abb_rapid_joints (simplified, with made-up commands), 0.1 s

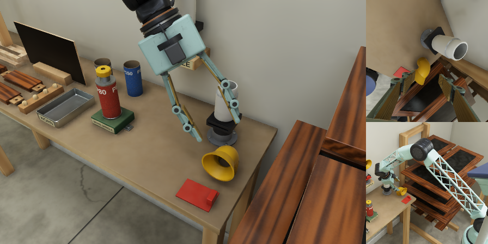R joints -9 50 87 -42 57 -2, 903 -51 971, 0 -56 -83, 62 -65 44, 84. Torso joints 156. Camera 432 -264 1409, 64 41 -65, 54 -84 0
MoveAbsJ [-9.1,50.4,86.5,-41.6,57.0,-1.6], v10, fine, tool0;
g_MoveTo 83.5;
Set_torso [156.1];

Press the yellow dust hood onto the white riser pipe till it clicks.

MoveAbsJ [-4.4,48.9,85.2,-29.0,53.4,-4.1], v600, fine, tool0;
